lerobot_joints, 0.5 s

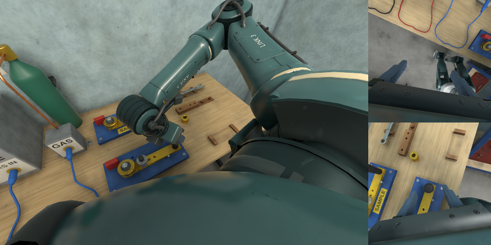R joints 100 35 -112 135 -100 100 -11, 317 -198 128, 15 -44 -89, -94 -34 1, 63. L joints 20 114 10 132 -53 96 -138, 259 327 326, 0 0 -100, 0 -100 0, 110. Torso joints 438. Base. Head -41 50. Camera 88 -50 511, 49 -42 -77, -66 -76 0
{"right_j1.pos": 100.0, "right_j2.pos": 35.2, "right_j3.pos": -111.8, "right_j4.pos": 134.9, "right_j5.pos": -100.0, "right_j6.pos": 100.2, "right_j7.pos": -10.5, "right_grip.pos": 58, "left_j1.pos": 19.6, "left_j2.pos": 113.6, "left_j3.pos": 9.8, "left_j4.pos": 131.6, "left_j5.pos": -53.0, "left_j6.pos": 96.1, "left_j7.pos": -138.4, "left_grip.pos": 100, "t1.pos": 438.1, "forward.pos": 0.0, "left.pos": 0.0, "turn_left.pos": 0.0, "pan.pos": -41.0, "tilt.pos": 50.0}

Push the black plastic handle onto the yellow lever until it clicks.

{"right_j1.pos": 109.0, "right_j2.pos": 45.5, "right_j3.pos": -112.7, "right_j4.pos": 138.8, "right_j5.pos": -96.1, "right_j6.pos": 100.7, "right_j7.pos": -18.9, "right_grip.pos": 64, "left_j1.pos": 19.6, "left_j2.pos": 113.7, "left_j3.pos": 9.9, "left_j4.pos": 131.4, "left_j5.pos": -52.8, "left_j6.pos": 96.2, "left_j7.pos": -138.5, "left_grip.pos": 100, "t1.pos": 436.9, "forward.pos": 0.1, "left.pos": -0.1, "turn_left.pos": 0.0, "pan.pos": -40.9, "tilt.pos": 50.0}
